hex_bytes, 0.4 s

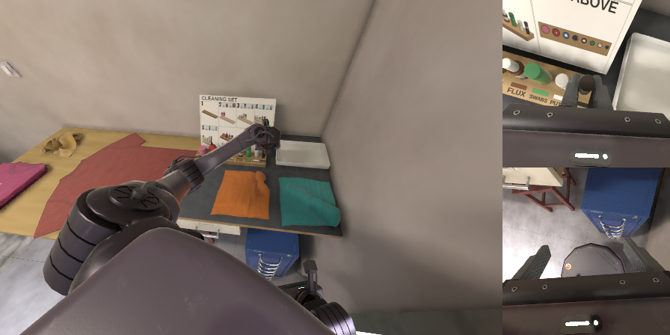R 97 624 85, -28 83 48, 96 23 17, 110. L 67 576 649, -6 78 62, 100 1 9, 19. Base. Head 38 48. Camera 670, 0 75 66, 100 0 0

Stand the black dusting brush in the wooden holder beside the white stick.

7FF7FB7FF8008008000007F480980C800800800E1D800800800800800
